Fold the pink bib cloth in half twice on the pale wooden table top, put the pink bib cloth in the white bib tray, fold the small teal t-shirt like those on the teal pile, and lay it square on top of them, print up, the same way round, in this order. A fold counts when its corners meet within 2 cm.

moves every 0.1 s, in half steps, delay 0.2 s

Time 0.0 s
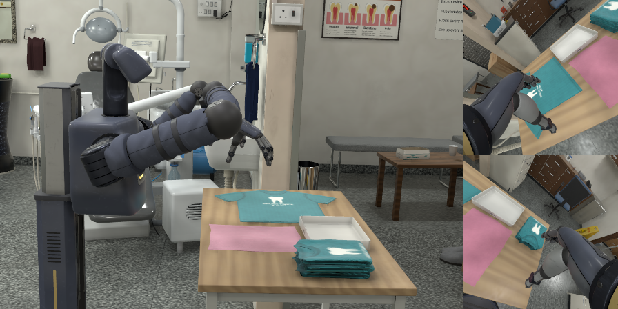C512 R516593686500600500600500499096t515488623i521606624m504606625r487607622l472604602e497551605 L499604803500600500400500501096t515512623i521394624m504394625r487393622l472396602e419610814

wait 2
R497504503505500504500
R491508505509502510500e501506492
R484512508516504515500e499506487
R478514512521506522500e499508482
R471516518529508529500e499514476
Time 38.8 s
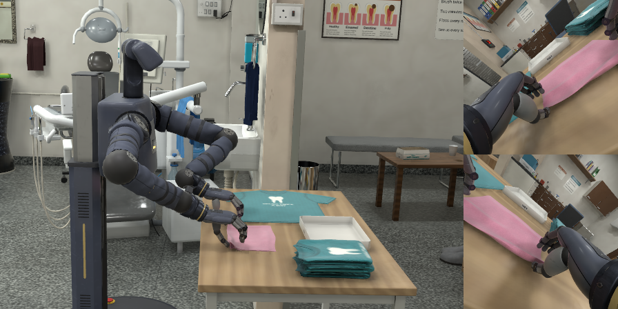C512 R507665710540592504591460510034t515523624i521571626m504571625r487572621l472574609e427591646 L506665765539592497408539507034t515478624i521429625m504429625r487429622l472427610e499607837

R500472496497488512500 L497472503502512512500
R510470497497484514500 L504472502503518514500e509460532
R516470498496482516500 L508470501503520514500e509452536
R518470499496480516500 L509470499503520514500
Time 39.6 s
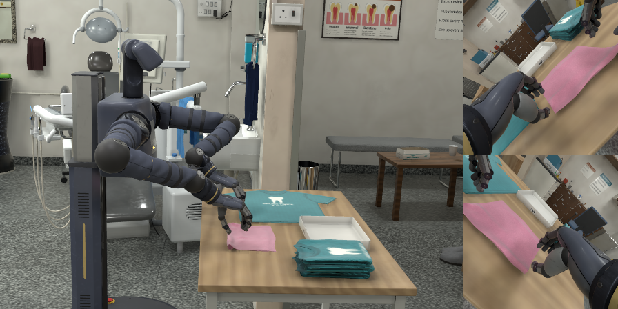C512 R510653709519598506592480533034t515523624i521571626m504571625r487572621l472574609e424584645 L506653765520598494407520531034t515478624i521429625m504429625r487429622l472427610e501593850

R520482499496480509500 L507482499505522509500
R521484502496478509500 L508484497505524509500
R523486503494478509500 L507486494503524508500
R524488503495478507500 L509486495503522508500e498472514
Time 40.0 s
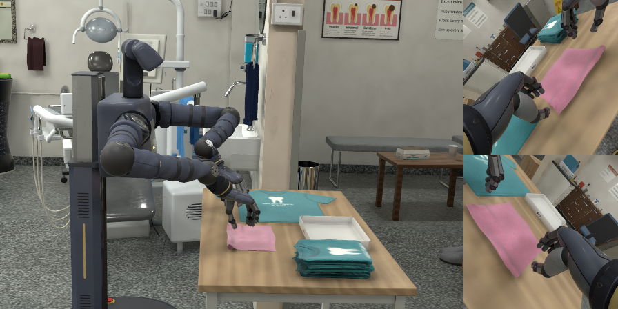C512 R515649709511599505587488548034t515523624i521571626m504571625r487572621l472574609e428587645 L507649765511599495413512548034t515478624i521429625m504429625r487429622l472427610e501587856

R524488503495478507500 L508488497505522509500
R524490503494478509500 L506490496505524509500
R524492503495480507500 L507492494504522506500
R522494505496484505500 L507494494504518506500
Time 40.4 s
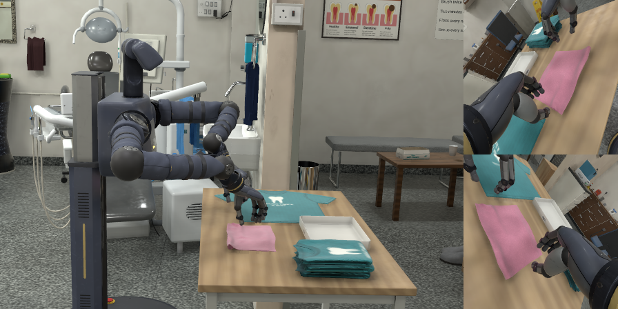C512 R520647709504600503578495562034t515523624i521571626m504571625r487572621l472574609e435591647 L509647764504600498422504563034t515478624i521429625m504429625r487429622l472427610e500581859

R516496504496488505500 L504496495502512505500
R510498502498492504500 L502496496501508503500
R504498500499496502500
L500500500500502500500
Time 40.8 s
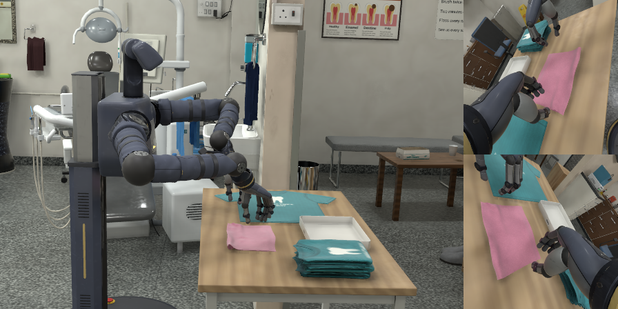C512 R524646710500600501572499570034t515523624i521571626m504571625r487572621l472574609e441593648 L510646763500600500429500571034t515478624i521429625m504429625r487429622l472427610e500579859

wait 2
R500500500
hold
R501500503500498500500t500496500i500504500m500504500r500504500l500504500 L498500499500502500500t500504500i500496500m500496500r500496500l500496500
R506500507500494500500 L498500495500506500500
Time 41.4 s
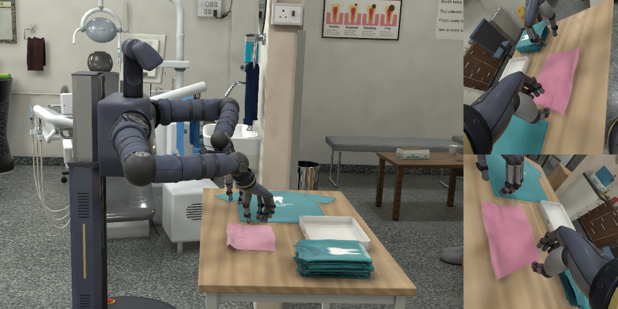C512 R524646710500600500571500570034t515523624i521571626m504571625r487572621l472574609e442593648 L510646763500600500430500571034t515478624i521429625m504429625r487429622l472427610e500579859

R510500513500488500500t500496500 L498500488500510500500
R511502520500482500500 L500502485500514500500
R514502525500478500500 L499504480500518500500
R517504528500476500500 L496506477500522500500e503494488
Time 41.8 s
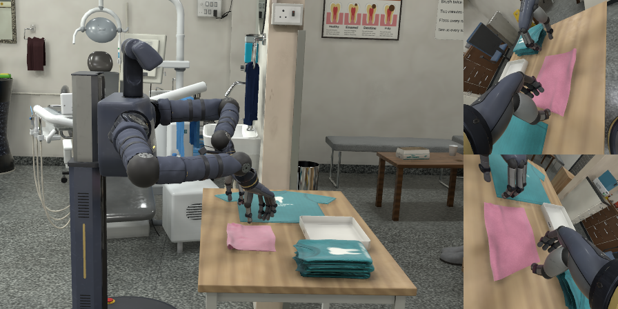C512 R526646713500600500565500576041t515519624i521575626m504575625r487576621l472578609e445595650 L509646760500600500435500576042t515481624i521425625m504425625r487425622l472423610e500579858

R518508529500474500500e541512517 L497506475500524500500e505494483
R516510530500472500500 L498508473500526500500e503496482
R516510530501472498500 L501510472498526499500
R514512529500472500500 L499512471498524499500
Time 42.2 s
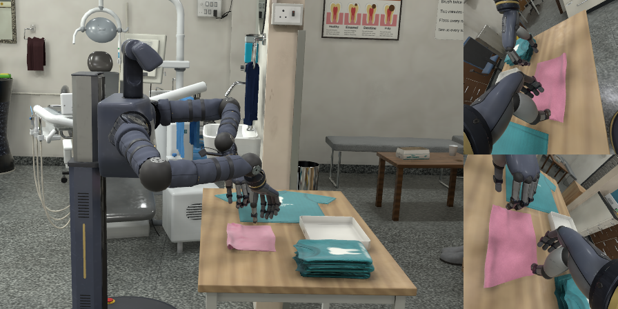C512 R529647719500600500548500587042t515519624i521575626m504575625r487576621l472578609e454599654 L509648755500600500450500587042t515481624i521425625m504425625r487425622l472423610e501578854

R512514529500472500500 L498512473499524502500
R509516530500472500500 L498514473499524502500
R509516530500474500500 L499516471500524500500
R509516530500474500500 L499518471500524500500
